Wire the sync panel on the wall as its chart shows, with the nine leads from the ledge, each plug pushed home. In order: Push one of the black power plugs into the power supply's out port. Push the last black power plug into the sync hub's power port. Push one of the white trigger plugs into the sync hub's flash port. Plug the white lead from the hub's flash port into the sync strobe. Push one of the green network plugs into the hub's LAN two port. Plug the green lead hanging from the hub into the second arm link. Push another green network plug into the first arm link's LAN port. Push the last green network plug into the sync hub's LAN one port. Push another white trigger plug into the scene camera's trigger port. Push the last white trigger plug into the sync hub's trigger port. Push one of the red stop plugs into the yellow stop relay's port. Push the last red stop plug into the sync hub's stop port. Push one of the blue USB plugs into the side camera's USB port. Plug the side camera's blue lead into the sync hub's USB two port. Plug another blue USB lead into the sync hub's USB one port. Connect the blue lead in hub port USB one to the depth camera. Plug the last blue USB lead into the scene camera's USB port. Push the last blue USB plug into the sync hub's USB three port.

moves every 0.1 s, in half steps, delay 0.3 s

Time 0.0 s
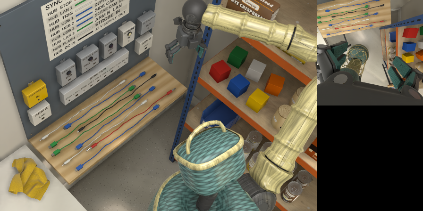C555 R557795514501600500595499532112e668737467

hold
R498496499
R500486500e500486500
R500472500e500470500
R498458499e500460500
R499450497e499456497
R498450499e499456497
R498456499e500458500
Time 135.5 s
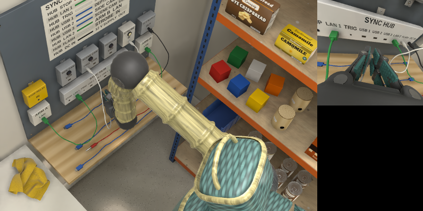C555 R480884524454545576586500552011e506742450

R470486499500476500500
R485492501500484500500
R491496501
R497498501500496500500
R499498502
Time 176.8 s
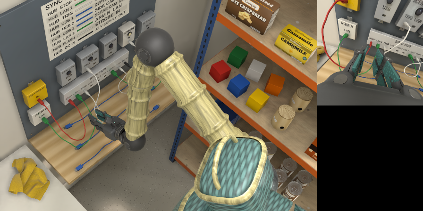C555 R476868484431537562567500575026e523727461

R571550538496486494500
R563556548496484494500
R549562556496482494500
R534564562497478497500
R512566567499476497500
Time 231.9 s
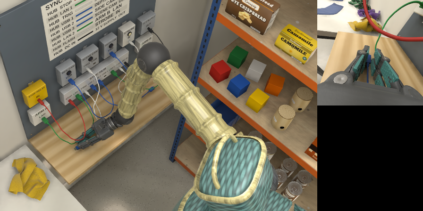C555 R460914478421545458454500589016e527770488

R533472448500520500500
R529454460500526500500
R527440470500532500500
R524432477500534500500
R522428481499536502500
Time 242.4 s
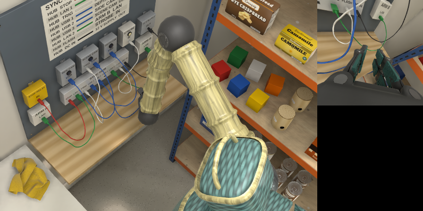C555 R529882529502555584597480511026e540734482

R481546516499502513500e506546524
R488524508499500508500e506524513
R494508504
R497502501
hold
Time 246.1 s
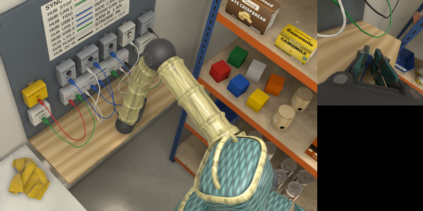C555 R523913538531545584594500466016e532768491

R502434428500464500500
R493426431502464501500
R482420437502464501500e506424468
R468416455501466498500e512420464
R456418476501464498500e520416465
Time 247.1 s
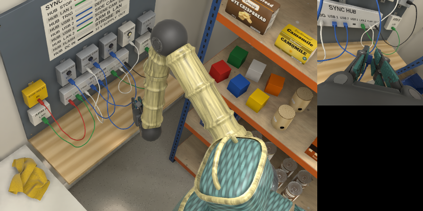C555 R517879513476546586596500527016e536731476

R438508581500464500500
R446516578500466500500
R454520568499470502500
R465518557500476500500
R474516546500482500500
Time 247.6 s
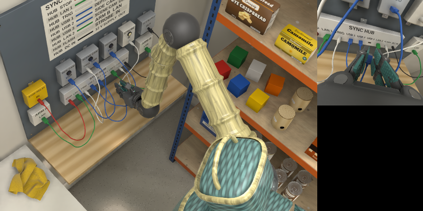C555 R497872531446545571579500561016e545728481

R484510530500488500500
R491504518500492500500
R496500509
R497500503
hold
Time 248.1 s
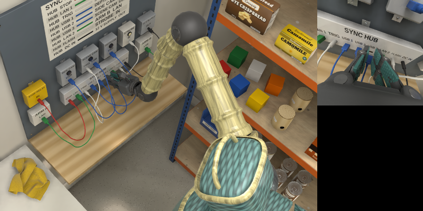C555 R488877544433545559566500575016e552735490

hold
hold
R499508504498494506500
R497514507494490510500
R496510509495492509500
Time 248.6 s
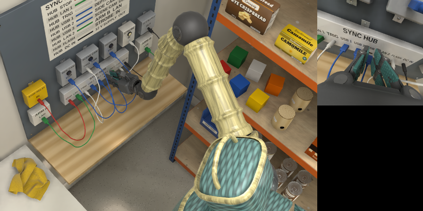C555 R487877545432545557564500577016e553736491

R495502509
R490498505
R488498504
R488498508
R489498513
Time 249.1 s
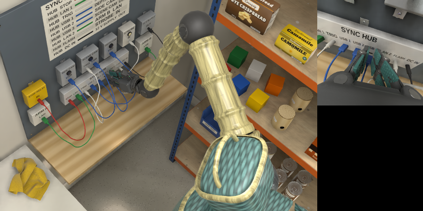C555 R487879548427543552560506580016e558739496

R489498511501500503500
hold
R486498509
hold
hold
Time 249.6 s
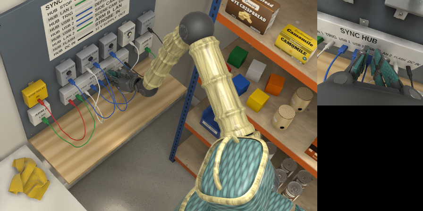C555 R486879548427545552560506580016e558739496

R486500509
R483500511
hold
hold
R482500512
R479500515504498506500
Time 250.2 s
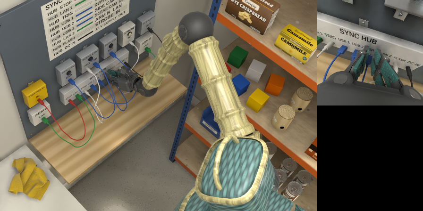C555 R485879548427545552561506579016e557739495

R482500512507498509500
R487500510511498511500
hold
R486498509504500506500
R485498511
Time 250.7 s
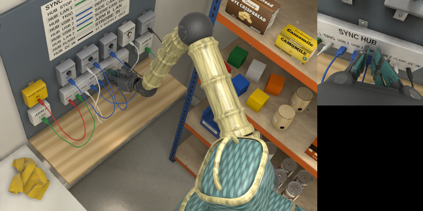C555 R485879549426542553560505580016e557741496

hold
R487498510
R493500506503500503500
R499500502500500500513
R500500500
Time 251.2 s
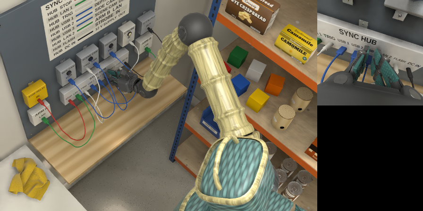C555 R485879549426540554560505580016e557742497

hold
hold
R503500499
R507492494
R517482485
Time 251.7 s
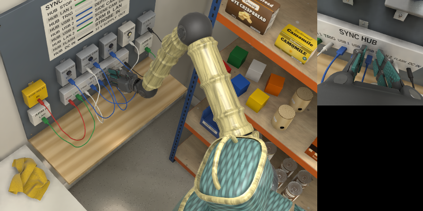C555 R485879549426541553560505580029e557741496

R533474470
R547470456
R559470443
R566474436
R570478431
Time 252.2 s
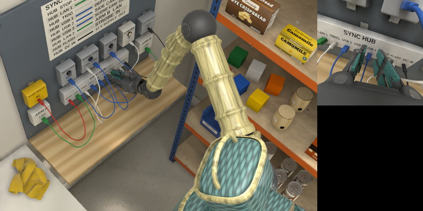C555 R490875545426540554560505579029e560738496

R571478429
R571478429
R567478432500500500521
R554484444
R539488461
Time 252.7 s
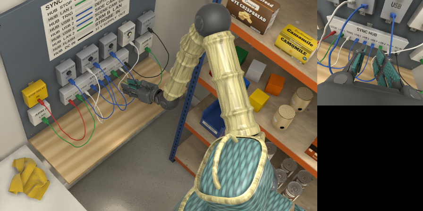C555 R509869527426540554561506579029e569727493

R519494479
hold
hold
hold
hold
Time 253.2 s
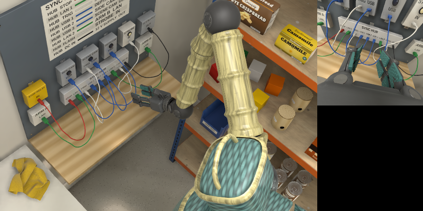C555 R520865516426541554561506579050e575723492

hold
hold
hold
hold
hold
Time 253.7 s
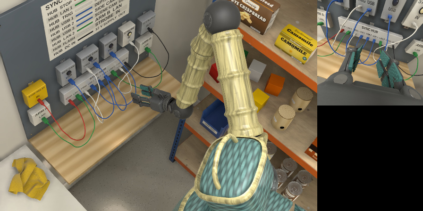C555 R520865516426541554561506579050e575723492

hold
hold
hold
hold
hold
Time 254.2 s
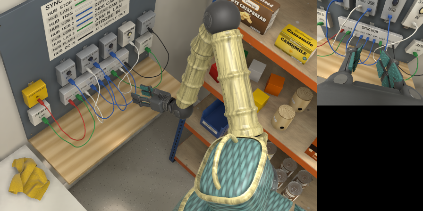C555 R520865516426541554561506579050e575723492

done
